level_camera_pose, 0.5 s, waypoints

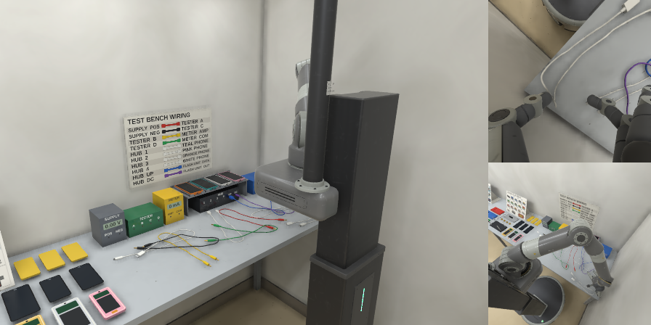R 395 657 1546, -7 100 1, -99 -7 9, 63, tips 0 -44 170, 30 125 157, 0 42 172, -30 124 157. Base. Camera 721, 0 30 96, 100 -1 0
R599664637493600501401493509063t500500500i500500500m500500500r500500500 B500500500

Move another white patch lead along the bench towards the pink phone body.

R598661636493600500401493509053t500506494m500492491
